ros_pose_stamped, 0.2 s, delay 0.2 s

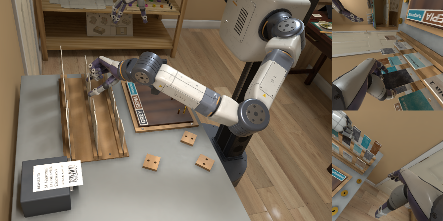R 520 -115 192, 0 0 -100, 100 0 0, 96, tips 15 -12 123, 21 106 124, 4 106 125, -13 107 122, -28 104 102. L 705 183 121, 77 -2 -64, 2 100 0, 36, tips 15 -12 125, 15 -82 126, 6 -44 74, -10 -40 66, -22 -39 60. Camera 799 936 731, -33 -67 -67, -94 29 17
right_pose: {position: {x: 0.5198, y: -0.1146, z: 0.1920}, orientation: {x: -0.707, y: -0.707, z: 0.000, w: 0.000}}
right_gripper: {position: 0.0960}
right_thumb: {thumb_x: 0.0149, thumb_y: -0.0120, thumb_z: 0.1231}
right_index: {index_x: 0.0211, index_y: 0.1056, index_z: 0.1242}
right_middle: {middle_x: 0.0039, middle_y: 0.1063, middle_z: 0.1253}
right_ring: {ring_x: -0.0125, ring_y: 0.1067, ring_z: 0.1216}
right_little: {little_x: -0.0281, little_y: 0.1044, little_z: 0.1022}
left_pose: {position: {x: 0.7048, y: 0.1834, z: 0.1208}, orientation: {x: 0.010, y: 0.906, z: -0.006, w: 0.424}}
left_gripper: {position: 0.0365}
left_thumb: {thumb_x: 0.0152, thumb_y: -0.0116, thumb_z: 0.1247}
left_index: {index_x: 0.0152, index_y: -0.0823, index_z: 0.1258}
left_middle: {middle_x: 0.0062, middle_y: -0.0439, middle_z: 0.0741}
left_ring: {ring_x: -0.0098, ring_y: -0.0402, ring_z: 0.0661}
left_little: {little_x: -0.0216, little_y: -0.0391, little_z: 0.0595}

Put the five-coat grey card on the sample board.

left_pose: {position: {x: 0.7048, y: 0.1835, z: 0.1228}, orientation: {x: 0.010, y: 0.906, z: -0.006, w: 0.424}}
left_gripper: {position: 0.0182}
left_thumb: {thumb_x: 0.0151, thumb_y: -0.0184, thumb_z: 0.1237}
left_index: {index_x: 0.0151, index_y: -0.0744, index_z: 0.1248}
left_middle: {middle_x: 0.0061, middle_y: -0.0439, middle_z: 0.0711}
left_ring: {ring_x: -0.0098, ring_y: -0.0402, ring_z: 0.0631}
left_little: {little_x: -0.0206, little_y: -0.0391, little_z: 0.0565}
